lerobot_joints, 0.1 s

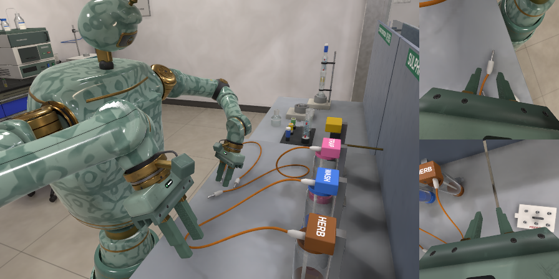R joints 113 72 -91 128 -130 99 26, 460 -306 296, 45 1 -89, 0 -100 -1, 32. L joints 57 67 -76 126 -120 84 -94, 305 221 57, -21 -32 -93, -83 56 -1, 35. Torso joints 326. Base. Camera 649 -618 643, -38 83 -42, 92 40 -5
{"right_j1.pos": 112.6, "right_j2.pos": 71.9, "right_j3.pos": -90.9, "right_j4.pos": 128.0, "right_j5.pos": -130.5, "right_j6.pos": 99.4, "right_j7.pos": 26.3, "right_grip.pos": 29, "left_j1.pos": 56.9, "left_j2.pos": 66.6, "left_j3.pos": -76.5, "left_j4.pos": 126.2, "left_j5.pos": -120.3, "left_j6.pos": 84.1, "left_j7.pos": -93.8, "left_grip.pos": 32, "t1.pos": 326.1, "forward.pos": 0.0, "left.pos": 0.0, "turn_left.pos": 0.0}

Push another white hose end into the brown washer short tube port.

{"right_j1.pos": 112.6, "right_j2.pos": 71.9, "right_j3.pos": -90.9, "right_j4.pos": 128.0, "right_j5.pos": -130.5, "right_j6.pos": 99.4, "right_j7.pos": 26.3, "right_grip.pos": 29, "left_j1.pos": 54.3, "left_j2.pos": 64.8, "left_j3.pos": -77.8, "left_j4.pos": 125.4, "left_j5.pos": -123.1, "left_j6.pos": 81.5, "left_j7.pos": -91.6, "left_grip.pos": 32, "t1.pos": 326.1, "forward.pos": 0.0, "left.pos": 0.0, "turn_left.pos": 0.0}
